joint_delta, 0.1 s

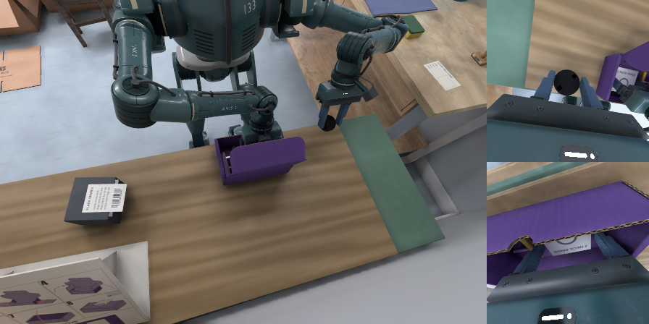R joints 98 5 -106 104 72 -77 104, 421 48 796, 37 0 -93, 2 100 0, 97. L joints 71 66 -54 132 78 -98 59, 403 257 913, 37 -1 -93, -2 -100 0, 47. Torso joints 264. Base. Camera 684 -130 1463, -35 17 -92, 25 97 8

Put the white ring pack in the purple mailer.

R518506522509523483492500 L500500500500500500500490 B500500500
